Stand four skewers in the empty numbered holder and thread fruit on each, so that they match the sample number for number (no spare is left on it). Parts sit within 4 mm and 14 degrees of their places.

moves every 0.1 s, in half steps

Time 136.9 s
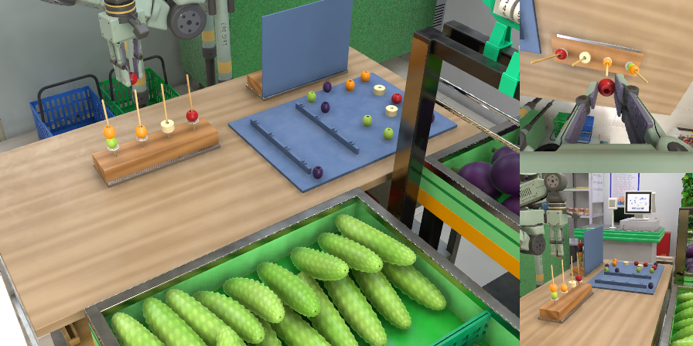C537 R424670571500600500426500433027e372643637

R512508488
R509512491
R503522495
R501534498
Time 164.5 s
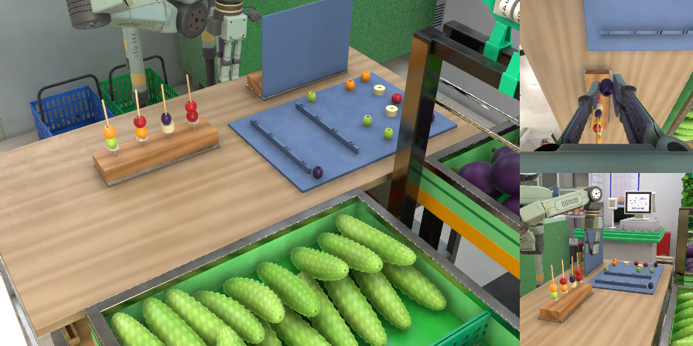C537 R474679590493599492559497419021e394647611

R398470429489430504500e423492566
R398470431489432506500e429498564
R396472434486432507500e436502563
R393478435487434509500e441514557
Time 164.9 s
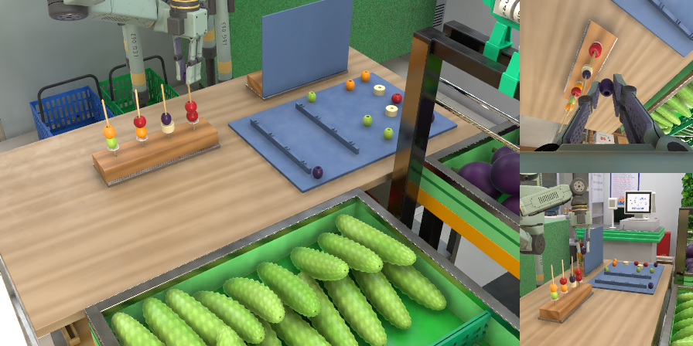C537 R452673576498598481590494458021e378647624

R389482440487438509500e446514559
R380484440489442510500e451522554
R377488446490456508500e457512560
R377496452492470507500e463508556
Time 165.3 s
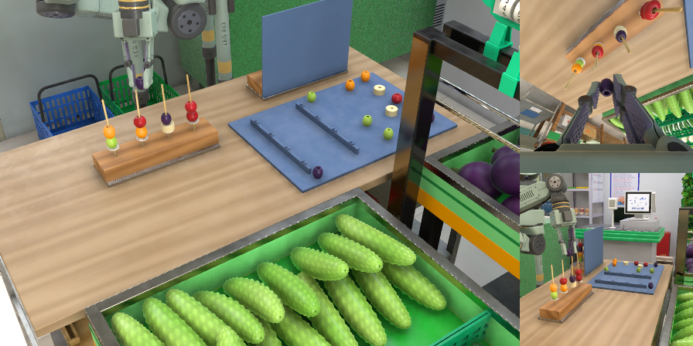C537 R427669564501596473600498497021e368650636

R396502468496486505500
R423504480
R458504490499498502500
R482502496
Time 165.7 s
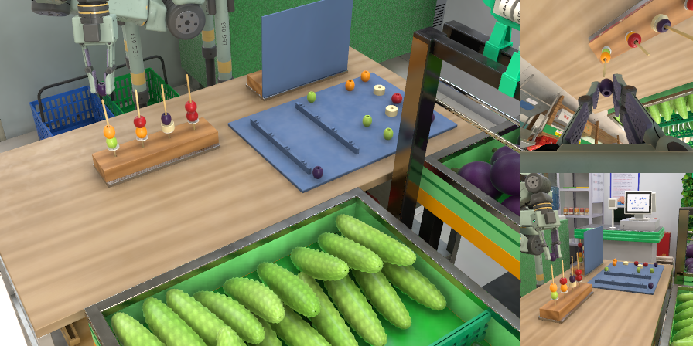C537 R410670559502596471600500504021e364653643

R494502499
hold
R500500500
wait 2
R501508503
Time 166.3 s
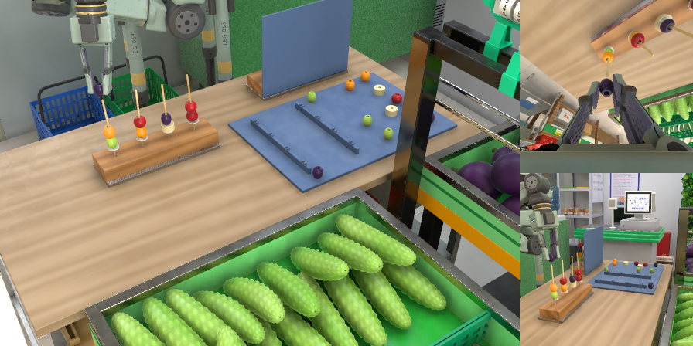C537 R409670559501596471600500504021e363653643

R500516504
R500524504
R504532502
R514538498
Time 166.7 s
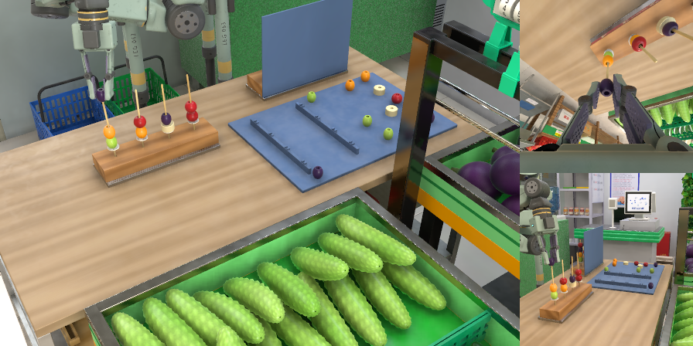C537 R409675560501596471600500504021e362656644

R524542496
R520544496
R507546499
R490544502
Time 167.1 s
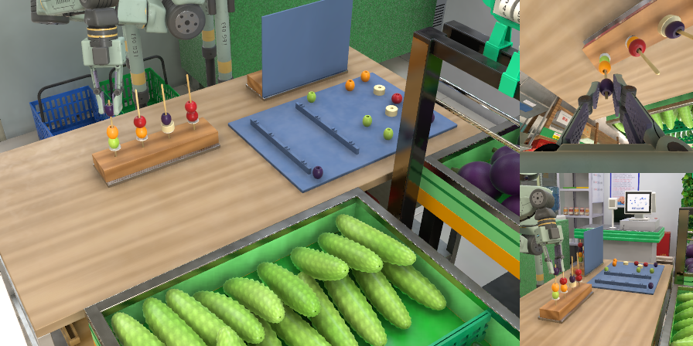C537 R413684559501596471600501504021e361660643

R485544504
R489530504
R495516502500500500515
R500504500
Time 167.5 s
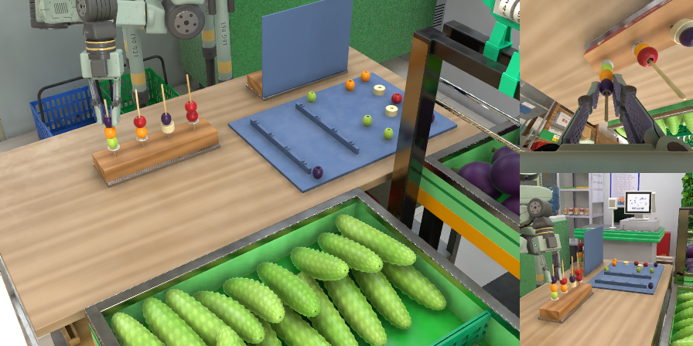C537 R410690559501596471600500504023e359664645

R500502500
hold
hold
hold
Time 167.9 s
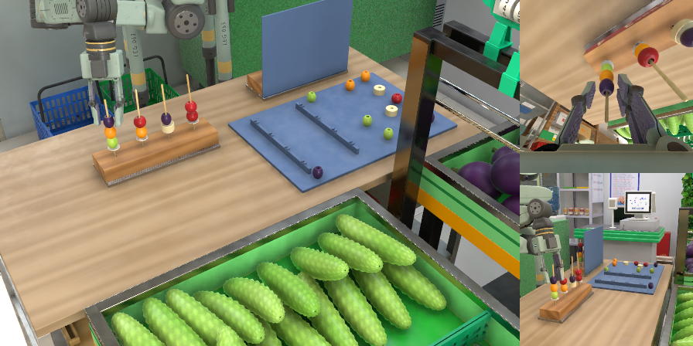C537 R410691559501596471600500504037e359664645

R500472500
R500440500
R504402502
R514386504500502500508
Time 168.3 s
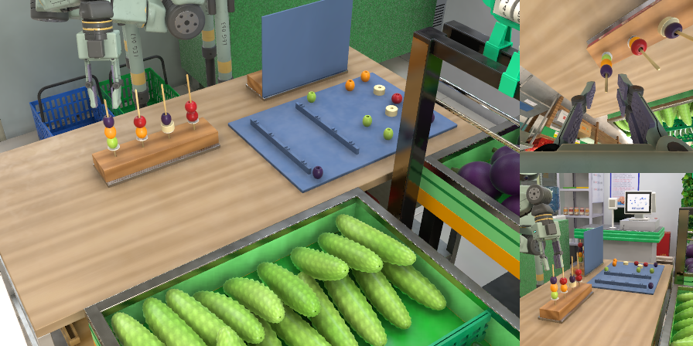C537 R411676560501596471600500504037e361658644

R548406515501504498500
R584442528502506496500
R611480536505512494500
R628504543509518491500
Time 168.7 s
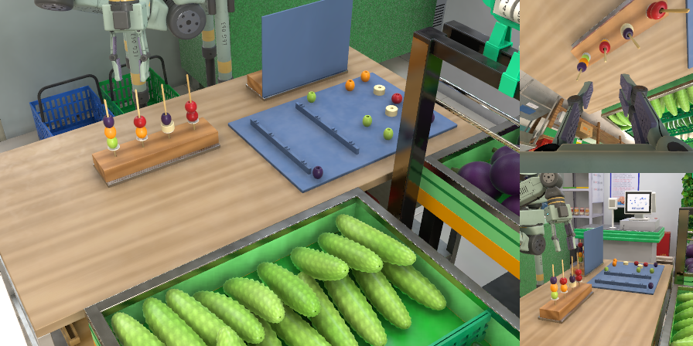C537 R430665566502596473600497497044e368647639

R633520546509524489500e540466466
R633526546511528485500e545466465
R631528545514530484500e547482451
R635532547514530484500e553500432
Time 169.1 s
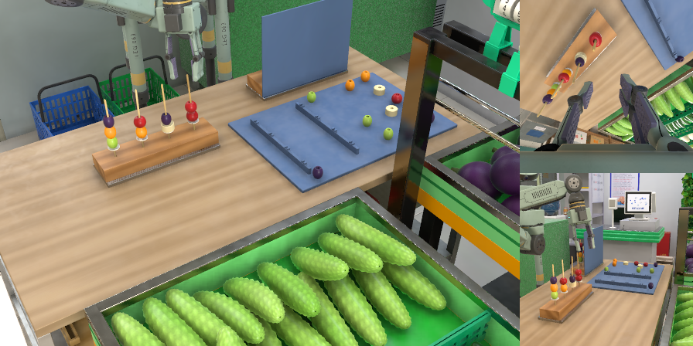C537 R455670574506598479597490479045e378641630

R629534544514530484500e559510428
R629538544516532485500e567516425
R631538545515532487500e576518425
R629538544515532487500e582522428
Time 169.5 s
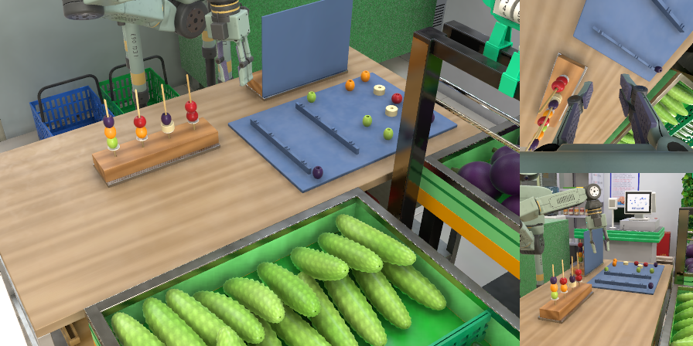C537 R486678584511599488587484453044e392643614

R631540545517532488500e589526431
R629542544517532488500e595532436
R629542544516532490500e597522448
R629540544516532490500e599528453
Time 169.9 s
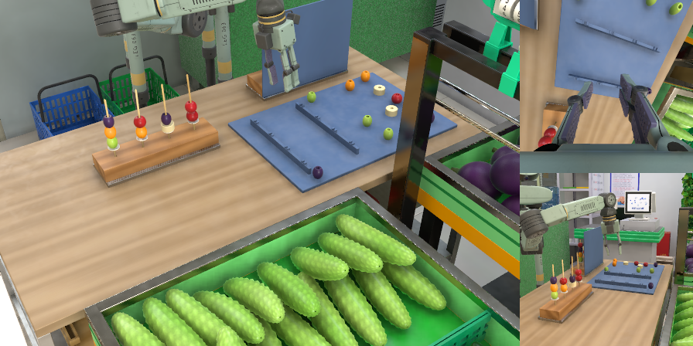C537 R513687594516599497572486432044e412647601

R629540544518532490500e605534458
R631544545518532490500e607532468
R628544541518530490500
R626542542517530492500
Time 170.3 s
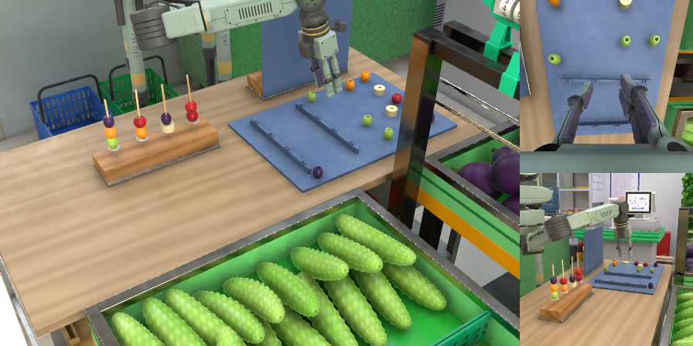C537 R541696603522597505554493416044e436653594

R628542543516528494500
R628542541514524493500
R627542541510518493500
R623540539506512496500
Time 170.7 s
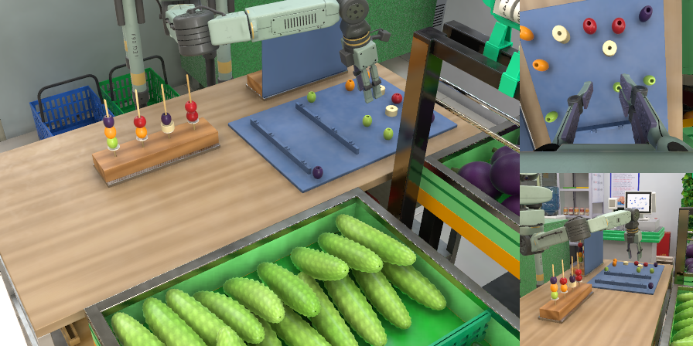C537 R568704612525596511540500408044e460656595

R603534534
R577526524500502496500
R545514512
R522506504
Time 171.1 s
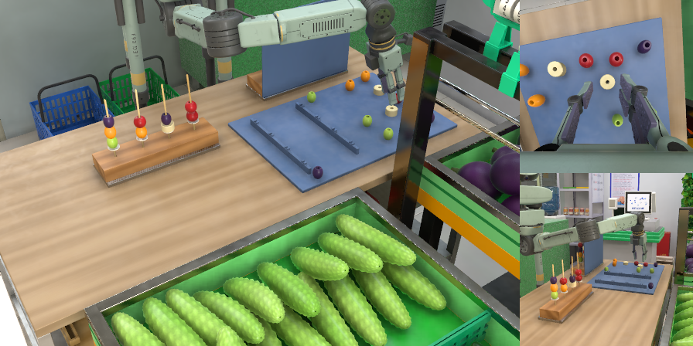C537 R582709617527596511538501408044e476659599

R508504497
hold
R499500497500500500500
hold
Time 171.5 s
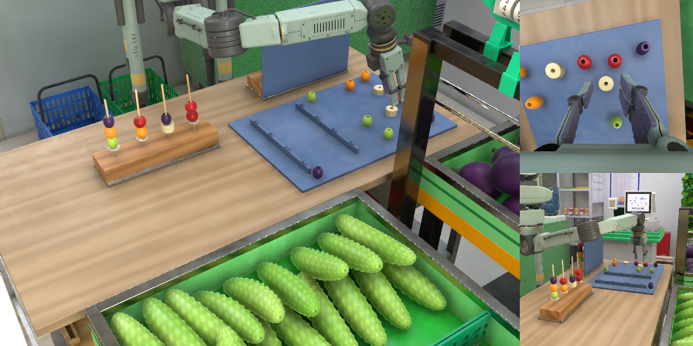C537 R583709617527596511538500407044e477660599

hold
hold
R500518500
R497536501
R497544501
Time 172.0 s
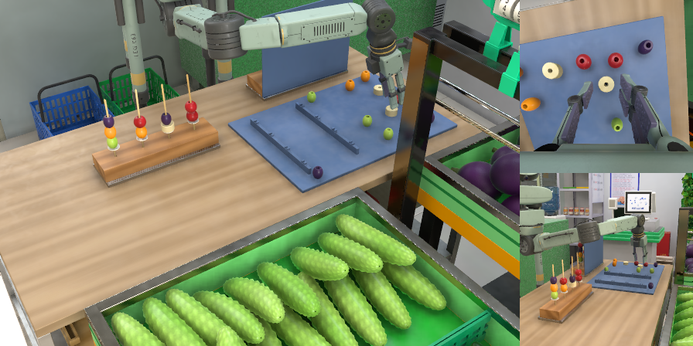C537 R582713617527596511538500408044e477661599

R498540499
R500528500
R500518500500500500482
R500510500
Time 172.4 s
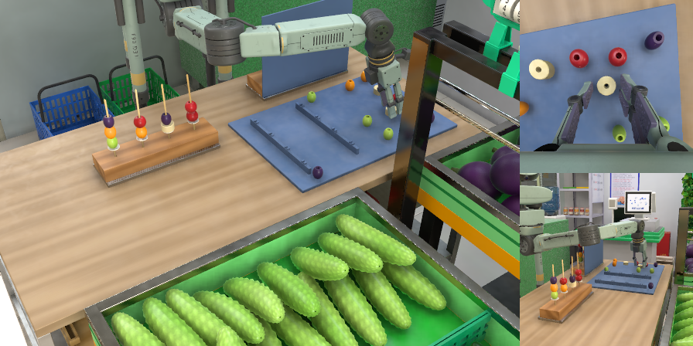C537 R582719617527596511538500408044e476664598

R500508500
hold
hold
hold
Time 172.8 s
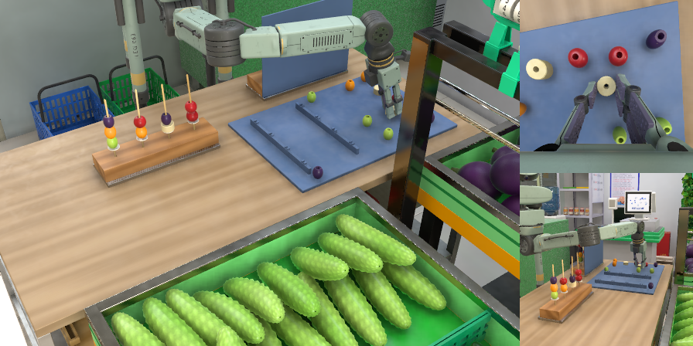C537 R582720617527596511538500408030e476665598

R500502500500500500495
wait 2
R500476500
R496448498
R477416494
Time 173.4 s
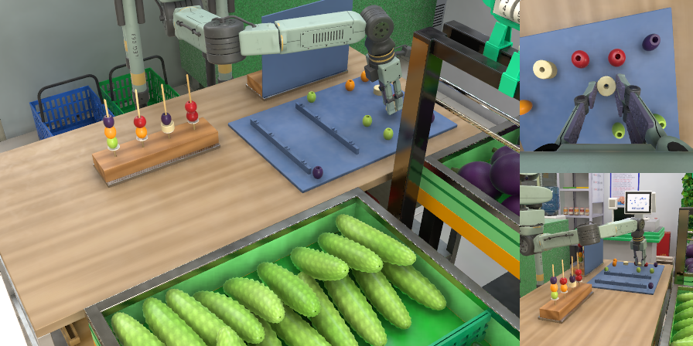C537 R582715617527596511538500407030e476662598

R449404486
R416414472
R391442465
R379460462
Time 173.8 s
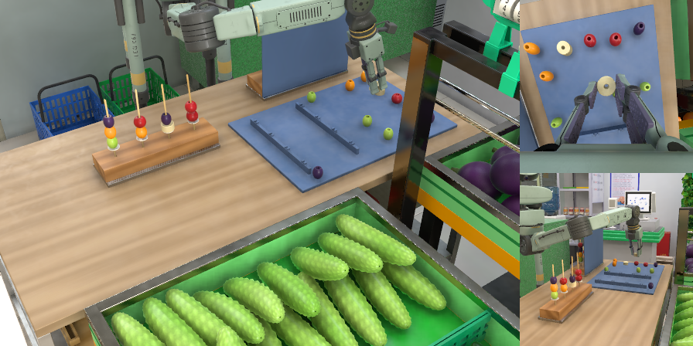C537 R566698612528595511538499407030e460654595

R375464460
R372464459
R375466460
R373466461
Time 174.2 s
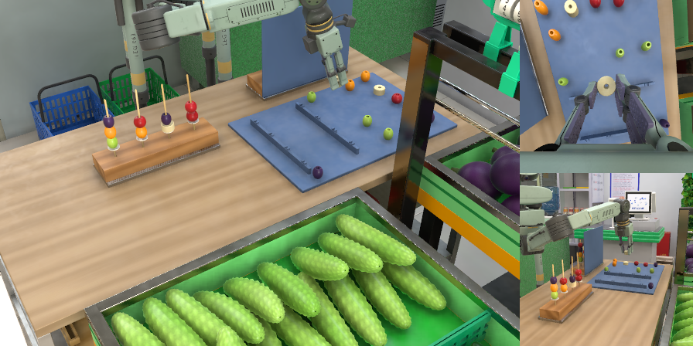C537 R539690604528595511538499407030e434652594

R373464461
R373464459
R373466459
R371466460
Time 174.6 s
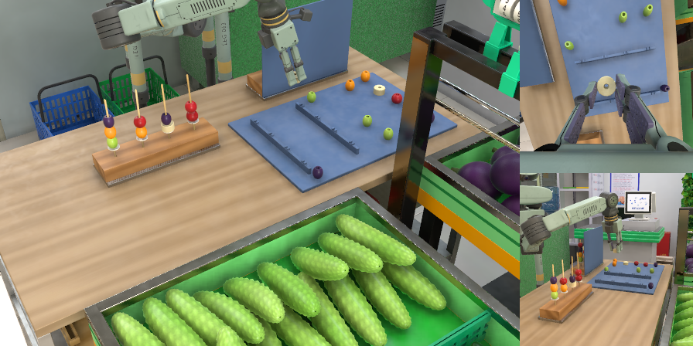C537 R513682596528595511538499407030e411654599

R371466460
R372468459
R373472459
R372474459501500503500e420492558
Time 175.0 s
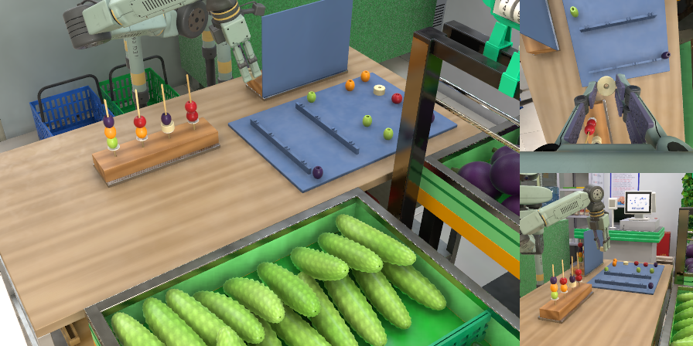C537 R486676588528595511538499407030e392658607

R369476460e423470572
R369476460e432472572
R369480460e444488560
R370484458e453484560
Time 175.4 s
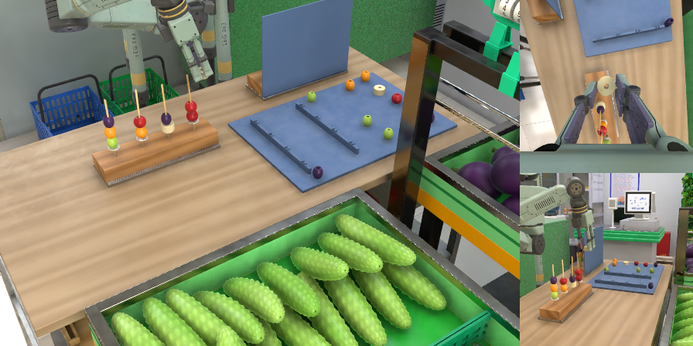C537 R461671581528596511538500407030e377653622

R370488458e461484557
R369494460e469478554
R375500460e474490541
R394502467e483500523
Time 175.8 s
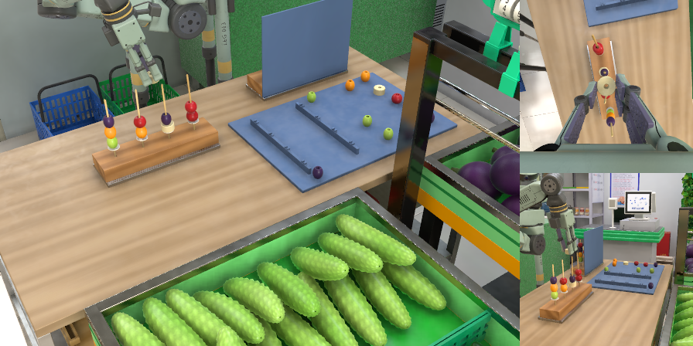C537 R431669571528595511538500407030e370650633

R427506477e491496516
R458506485e497486516
R481504493e501482512
hold
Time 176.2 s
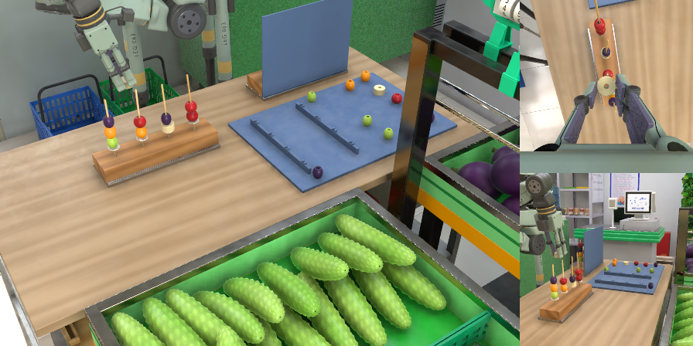C537 R420670568527596511538500407030e369649636

R498500499
hold
hold
hold
R515502505
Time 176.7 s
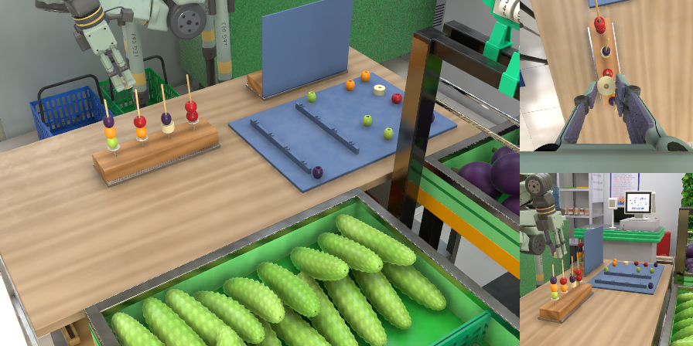C537 R419670568527596511538500407030e369648636

R527504508
R525508507
R516512503
R508522502
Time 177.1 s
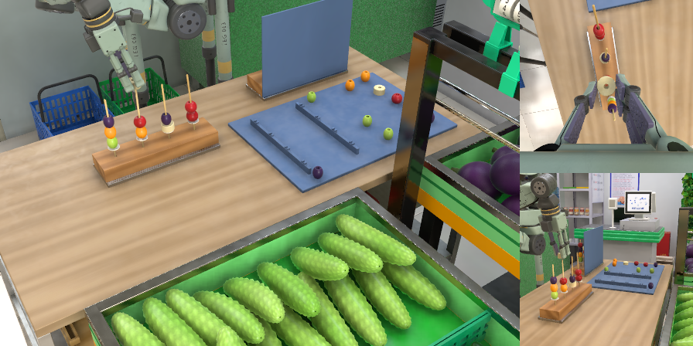C537 R424671569527596511538500408030e369649636

R501530498
R498540486
R496544476
R496546480
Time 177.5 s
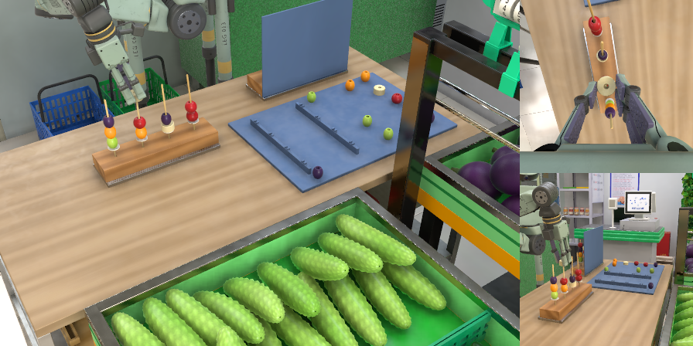C537 R424679567527596511538500407030e368653634

R498546495
R502544510
R504542515e484518515
R502530510e491508511
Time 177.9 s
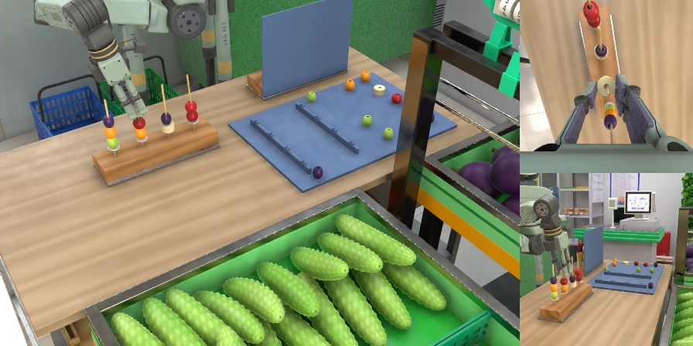C537 R424689567527596511538500407030e366658636

R500518504500500500514
hold
hold
hold
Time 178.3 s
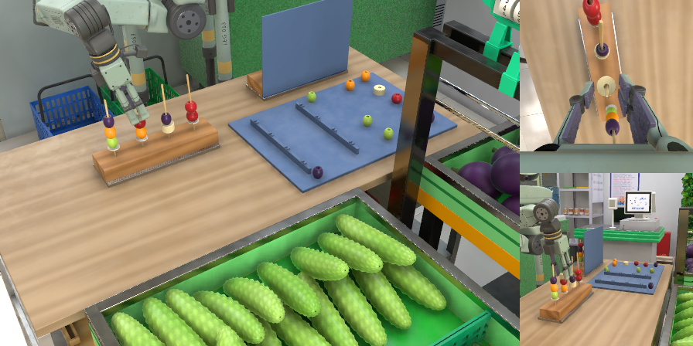C537 R424691568527596511538500407044e365658636

hold
hold
R500472500
R502444501
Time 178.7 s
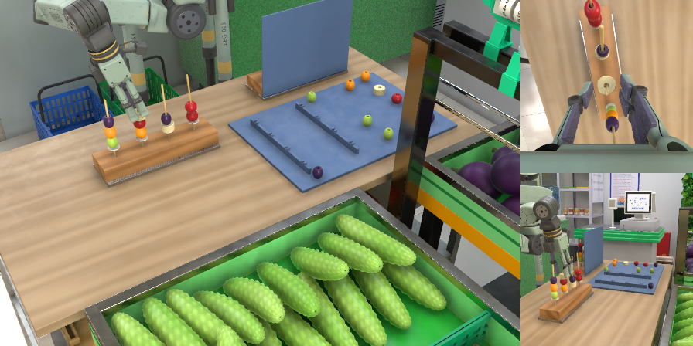C537 R424687568527596511538500407044e365657636

R513422506
R527422517
R558456536500496500500
R589498554497492501495e508482502
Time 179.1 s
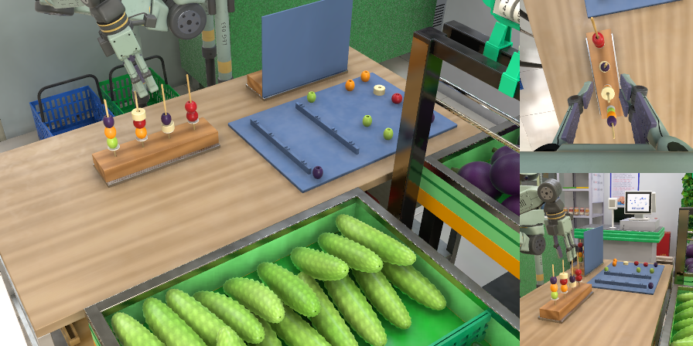C537 R433675573527596511539499408044e369650635

R612524567497488503500e508486497
R618530574494482504500e515486487
R616532573491476505500
R617534571491474505500
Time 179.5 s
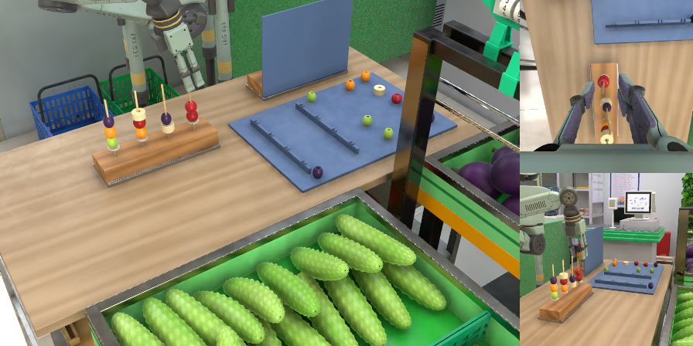C537 R458681588521597509552496415039e372647633

R619534572491472505500e545510435
R619532572491472505500e557516423
R617532571491472505500e575518413
R618532574493472506500e592502419
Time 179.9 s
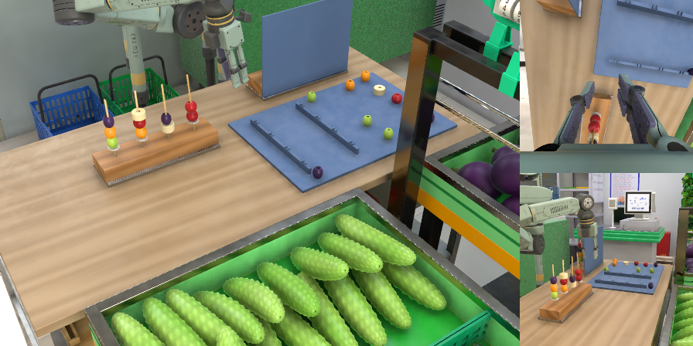C537 R483688603514599506569494427039e385648617

R618532574493472506500e610504419
R618534574493472506500e625504423
R617532571494472504500e639518427
R617532571495470506500e652512442
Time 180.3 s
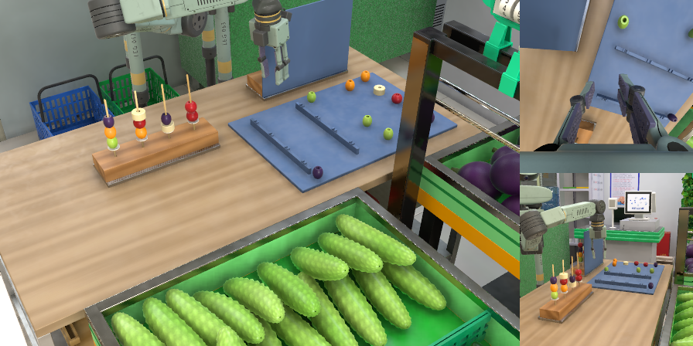C537 R508695618508600504582495444039e411648601

R619532572495470506500e658500463
R621532573495472506500e666516473
R621532573496474505500e666522488
R619534572496476505500e659512509
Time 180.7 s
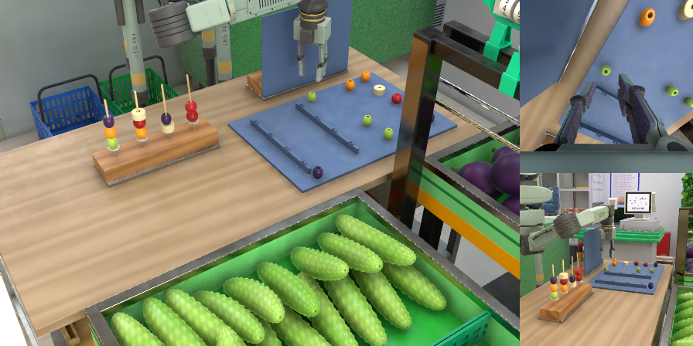C537 R533702633502600502592499461039e446651594

R617532571497480503500
R613530570497486501500
R597526558
R574520545500498500500
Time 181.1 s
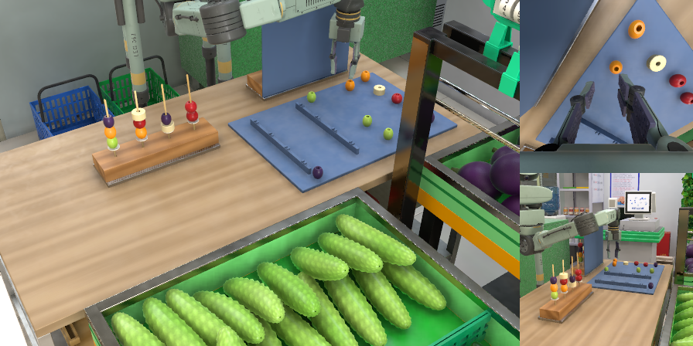C537 R555708647499600500595501469039e475652601

R545512527
R522508510
R508502502
hold
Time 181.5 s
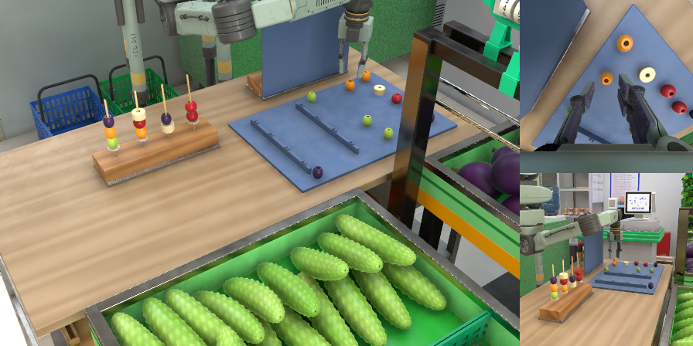C537 R559709649499600500595501469039e482653604

R500500500
hold
hold
R500518500
R500536500
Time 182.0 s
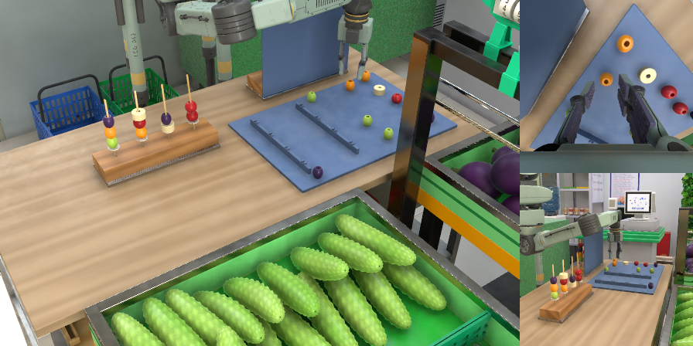C537 R559711649499600500595501469039e482653604

R500544500
R500540500
R500528500
R500518500500500500482
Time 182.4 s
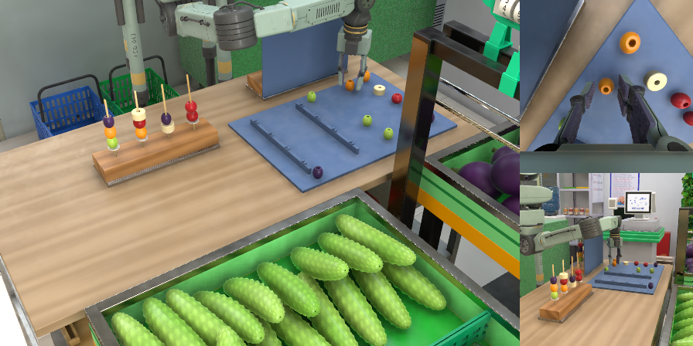C537 R559719649499600500595501469039e482657603

R500512500
R500510500
hold
hold
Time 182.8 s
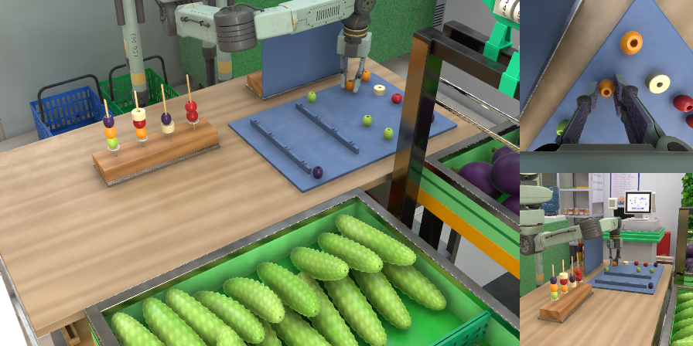C537 R559720649499600500595501469024e482658602

hold
hold
R500500500498500499497
hold
hold
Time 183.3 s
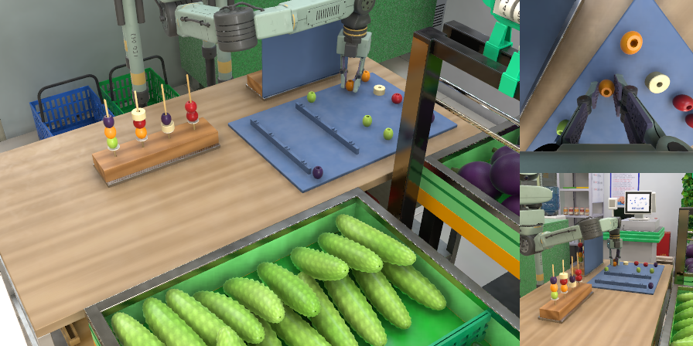C537 R559720649500600500595500469024e482658602

R500474500
R495444497
R477414487
R456398471500502500500
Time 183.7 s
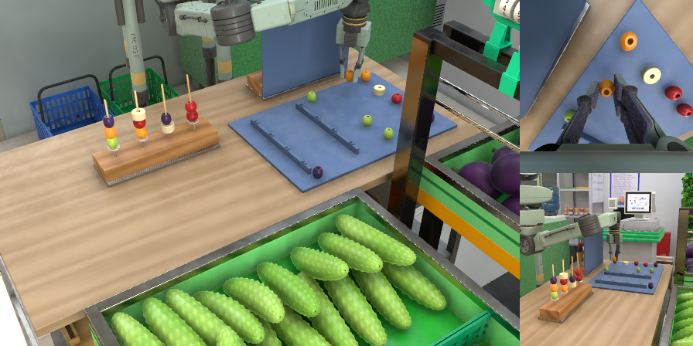C537 R557710648500600499595500469024e479653603

R427412453502504501500
R405436439502508501500
R395452432500512500500
R388454428499514502500
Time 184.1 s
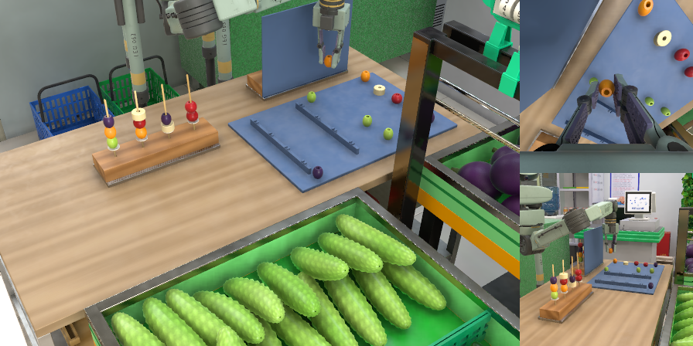C537 R539694636501600500593499464024e458647598

R389458429501514503500
R388460428501514503500
R386462428501516503500
R388462428501516503500
